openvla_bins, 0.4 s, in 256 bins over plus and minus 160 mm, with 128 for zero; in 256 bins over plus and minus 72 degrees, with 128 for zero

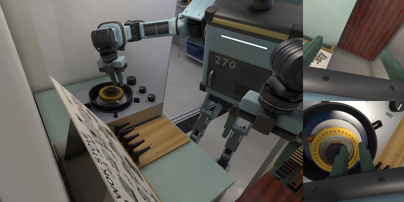R -147 -78 849, 17 77 61, 96 2 -29, 20. L 232 104 443, -7 80 59, 75 43 -50, 110. Base. Camera 1426, 8 -80 -59

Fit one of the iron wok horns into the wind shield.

132 151 102 138 63 91 47 128 128 128 128 128 128 255 128 128 128
